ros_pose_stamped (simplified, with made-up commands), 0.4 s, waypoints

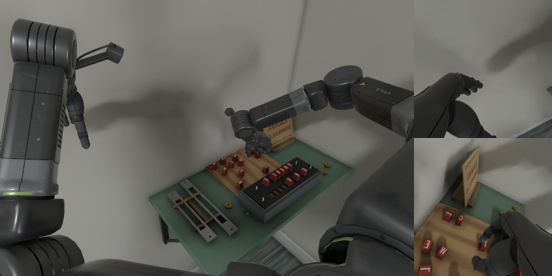R 534 -277 103, 18 -4 -98, -13 -99 1, 14, tips 15 27 124, 15 67 126, 6 43 74, -10 41 66, -21 39 59. L 556 288 414, 0 0 -100, -100 0 0, 96, tips 15 12 123, 21 -106 124, 4 -106 125, -13 -107 122, -28 -104 102. Base. Camera 18 349 704, 66 -51 -56, -61 -79 0
right_pose: {position: {x: 0.5340, y: -0.2769, z: 0.1029}, orientation: {x: 0.994, y: -0.066, z: 0.089, w: 0.013}}
right_gripper: {position: 0.0138}
right_thumb: {thumb_x: 0.0148, thumb_y: 0.0266, thumb_z: 0.1241}
right_index: {index_x: 0.0154, index_y: 0.0675, index_z: 0.1256}
right_middle: {middle_x: 0.0063, middle_y: 0.0432, middle_z: 0.0740}
right_ring: {ring_x: -0.0098, ring_y: 0.0405, ring_z: 0.0659}
right_little: {little_x: -0.0213, little_y: 0.0391, little_z: 0.0595}
left_pose: {position: {x: 0.5555, y: 0.2878, z: 0.4137}, orientation: {x: -0.707, y: 0.707, z: -0.001, w: 0.000}}
left_gripper: {position: 0.0960}
left_thumb: {thumb_x: 0.0151, thumb_y: 0.0120, thumb_z: 0.1231}
left_index: {index_x: 0.0211, index_y: -0.1057, index_z: 0.1242}
left_middle: {middle_x: 0.0040, middle_y: -0.1062, middle_z: 0.1253}
left_ring: {ring_x: -0.0125, ring_y: -0.1069, ring_z: 0.1215}
left_little: {little_x: -0.0281, little_y: -0.1044, little_z: 0.1022}
base: {forward: 0.0000, left: 0.0000, turn_left: 0.000}

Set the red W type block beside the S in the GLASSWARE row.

right_pose: {position: {x: 0.5928, y: -0.2727, z: 0.0494}, orientation: {x: 0.987, y: -0.089, z: 0.130, w: 0.014}}
right_gripper: {position: 0.0142}
right_thumb: {thumb_x: 0.0149, thumb_y: 0.0265, thumb_z: 0.1242}
right_index: {index_x: 0.0145, index_y: 0.0669, index_z: 0.1255}
right_middle: {middle_x: 0.0062, middle_y: 0.0433, middle_z: 0.0743}
right_little: {little_x: -0.0208, little_y: 0.0388, little_z: 0.0596}
left_pose: {position: {x: 0.5556, y: 0.2882, z: 0.4135}, orientation: {x: -0.707, y: 0.707, z: -0.001, w: -0.001}}
base: {forward: -0.0001, left: -0.0001, turn_left: 0.000}
